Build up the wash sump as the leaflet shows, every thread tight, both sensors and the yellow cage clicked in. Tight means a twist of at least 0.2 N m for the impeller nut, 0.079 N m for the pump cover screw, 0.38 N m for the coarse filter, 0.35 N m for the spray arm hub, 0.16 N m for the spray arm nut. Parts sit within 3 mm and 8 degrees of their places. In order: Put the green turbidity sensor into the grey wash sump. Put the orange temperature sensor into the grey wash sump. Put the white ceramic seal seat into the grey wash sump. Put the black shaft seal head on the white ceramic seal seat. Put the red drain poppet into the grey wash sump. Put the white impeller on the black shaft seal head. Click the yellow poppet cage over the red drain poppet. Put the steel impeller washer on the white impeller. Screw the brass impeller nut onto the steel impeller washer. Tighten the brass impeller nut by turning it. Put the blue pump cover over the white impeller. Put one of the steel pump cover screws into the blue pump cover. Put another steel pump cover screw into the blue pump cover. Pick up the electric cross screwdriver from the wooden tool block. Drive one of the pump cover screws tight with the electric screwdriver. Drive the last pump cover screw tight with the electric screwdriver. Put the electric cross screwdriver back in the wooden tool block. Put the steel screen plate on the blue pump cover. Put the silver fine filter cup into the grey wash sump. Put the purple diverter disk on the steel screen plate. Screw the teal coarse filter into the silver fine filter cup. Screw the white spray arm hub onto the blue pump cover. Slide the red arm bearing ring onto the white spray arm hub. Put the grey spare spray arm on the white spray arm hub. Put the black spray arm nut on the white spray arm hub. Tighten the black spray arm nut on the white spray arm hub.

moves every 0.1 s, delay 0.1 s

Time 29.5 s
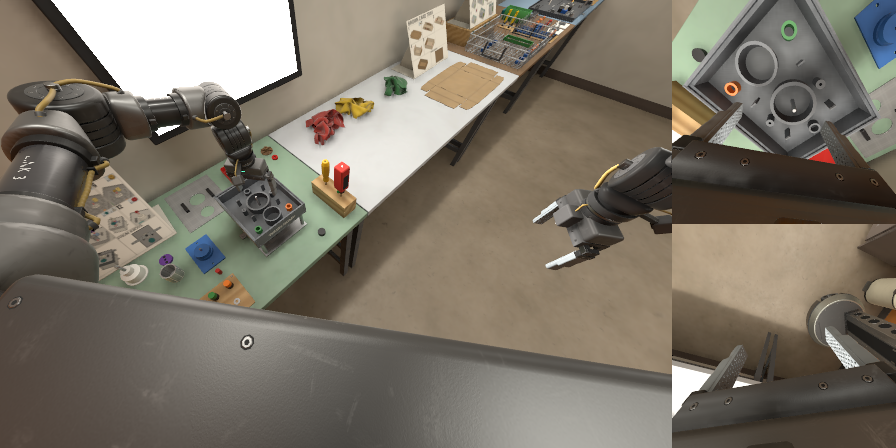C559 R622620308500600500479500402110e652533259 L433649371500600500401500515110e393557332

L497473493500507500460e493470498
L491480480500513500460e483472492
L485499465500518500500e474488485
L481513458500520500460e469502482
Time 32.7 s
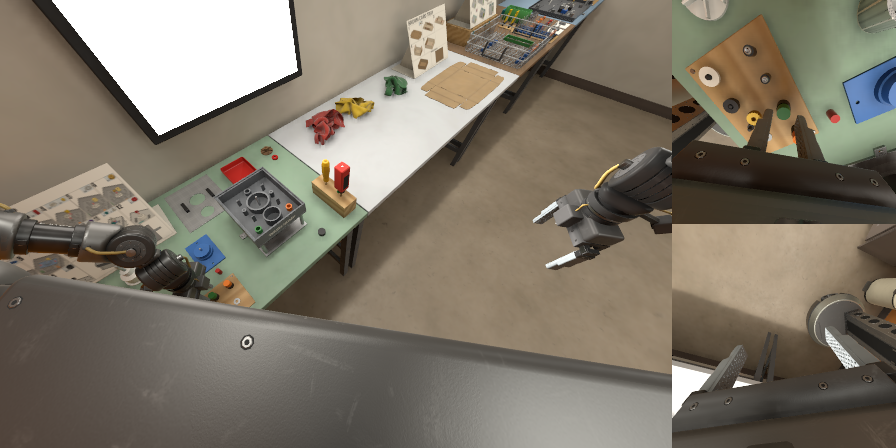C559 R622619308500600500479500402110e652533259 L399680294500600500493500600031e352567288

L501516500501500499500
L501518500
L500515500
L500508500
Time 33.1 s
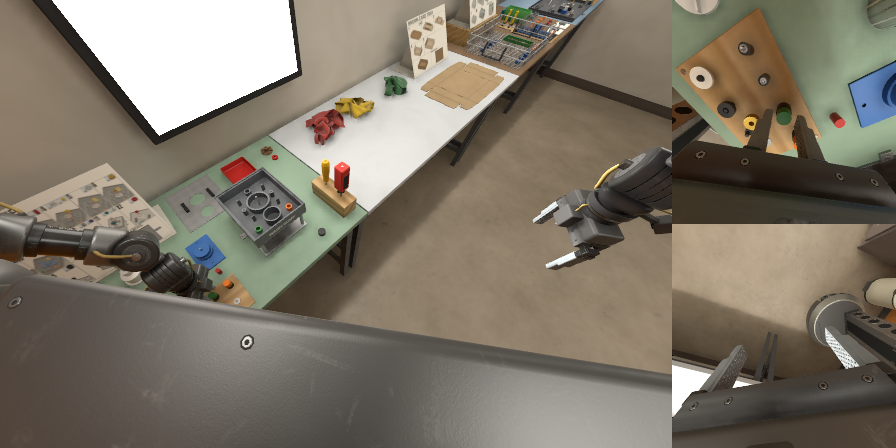C559 R622619308500600500479500402110e652533259 L399685294500600500493500600031e353570289

hold
L500500500
hold
hold
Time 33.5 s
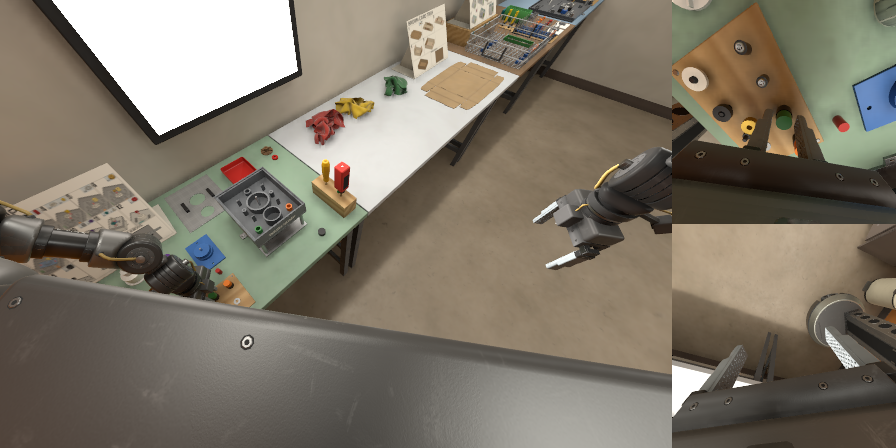C559 R622619308500600500479500402110e652533259 L399687294500600501493499600031e354572290

L500500500500500500469
hold
hold
hold
hold
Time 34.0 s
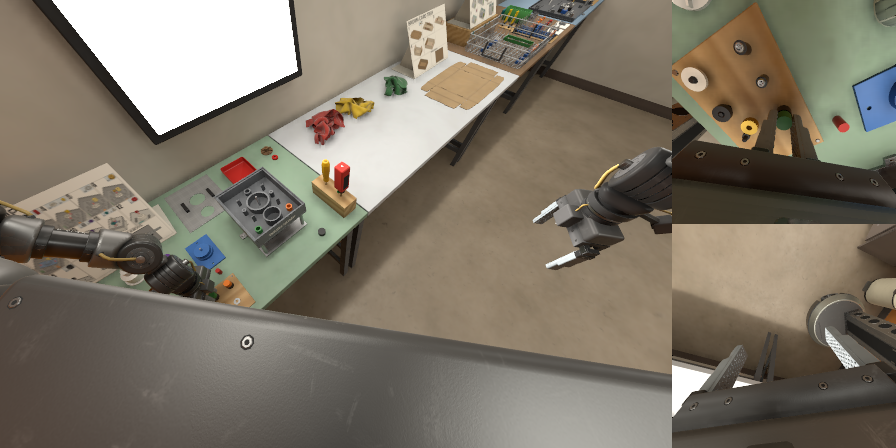C559 R622619308500600500479500402110e652533259 L399687294500600501493499600019e354572290

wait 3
L500487501500501500500
L502473502500502500500
L507465509500506500500
L513462517499511501500
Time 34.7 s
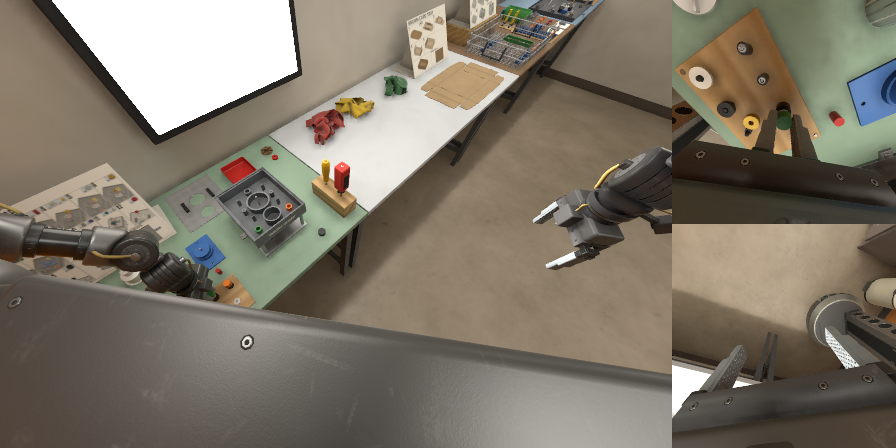C559 R622619308500600500479500402110e652533259 L400682294501600501495499600019e353569288

L517458525499514501500
L519456529500515501500
L520457531500515500500
L522461532500515500500
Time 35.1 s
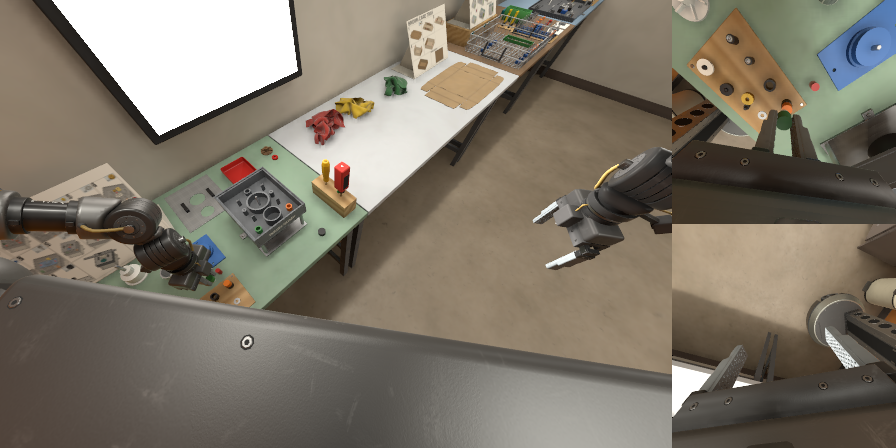C559 R622619308500600500479500402110e652533259 L406665303500600501512499599019e354562293

L525468536500515501500
L528475541500515501500
L531483545499516500500e533488540
L532490547500516500500e535490538
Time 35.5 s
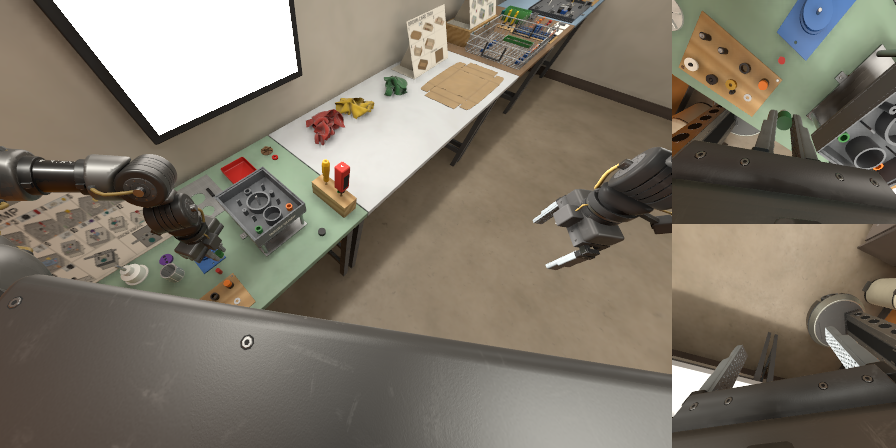C559 R622619308500600500479500402110e653533260 L414653315500600501530499595019e362557307

L532492547500515500500
L531494544501514500500
L525503535501513500500
L519514527501511500500
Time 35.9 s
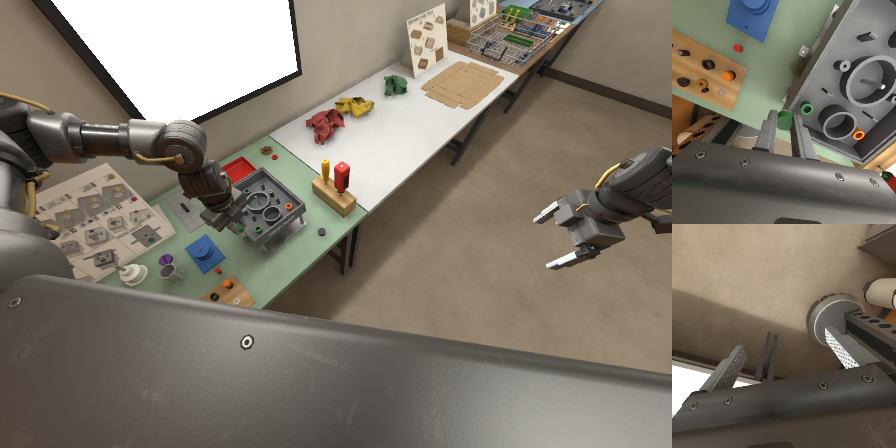C559 R622619308500600500479500402110e652533259 L427648334500600500550500586019e376553320

L510521515500507500500
L503522505
L499516500501501499500
L499509499
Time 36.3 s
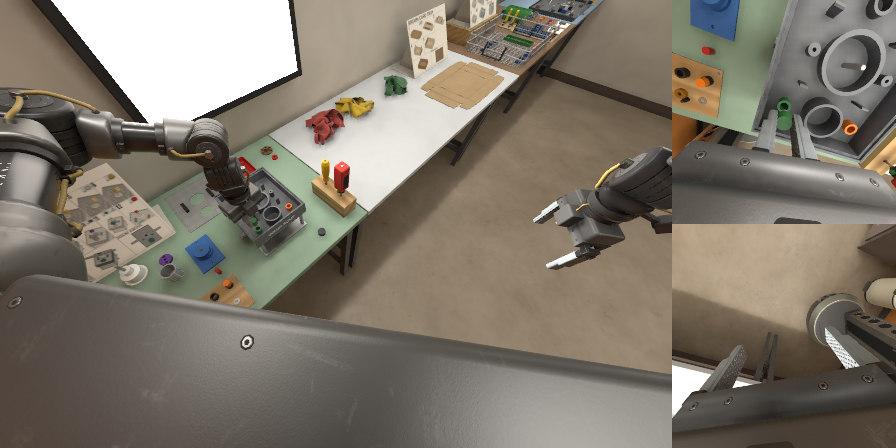C559 R622619308500600500479500402110e652533259 L434655343500600500561500579019e383557326

hold
L500501500
hold
hold
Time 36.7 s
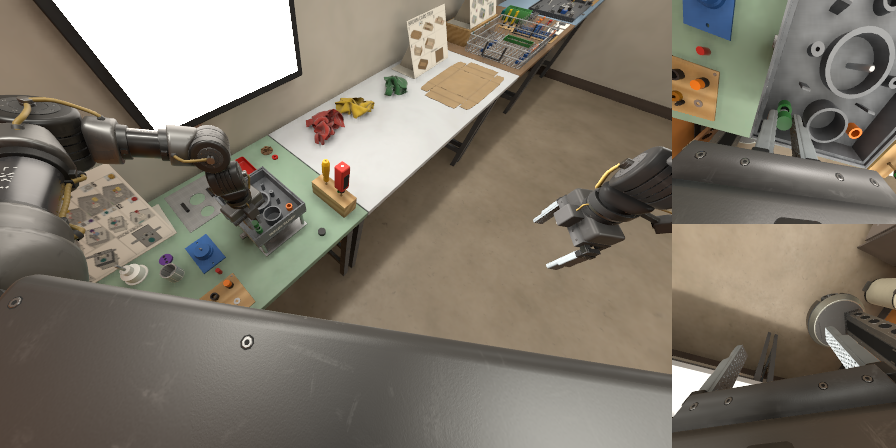C559 R622619308500600500479500402110e653533259 L434657343501600501562499579019e383559325

hold
hold
hold
L500503500
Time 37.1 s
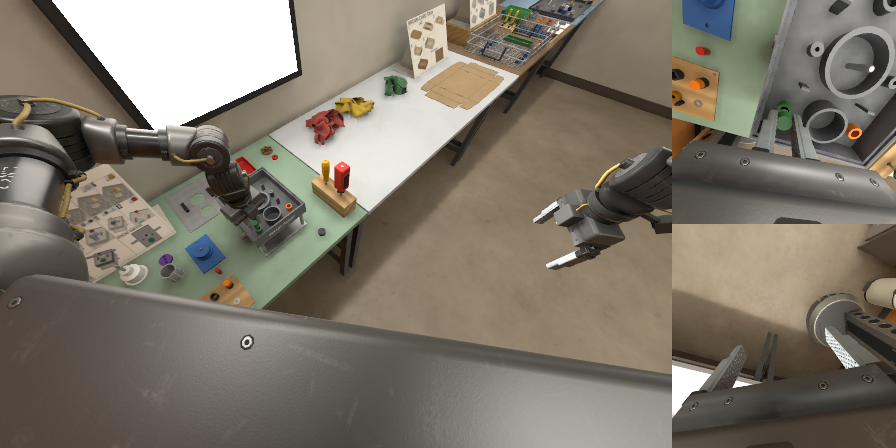C559 R622619308500600500479500402110e652533259 L434657343501600501562499579019e383559325

L500506500
L500507500
L500506500
L500507500
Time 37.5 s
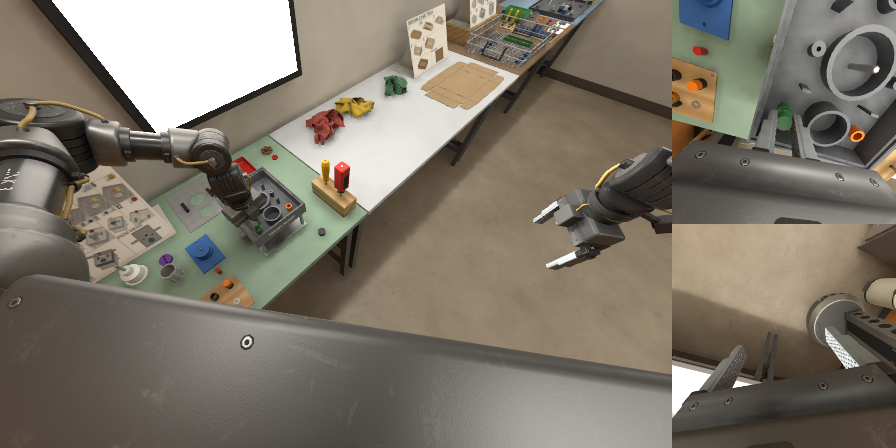C559 R622619308500600500479500402110e652533259 L434660344501600501562499579019e383560325

L500509499
L500511500
L500512500
L499509500
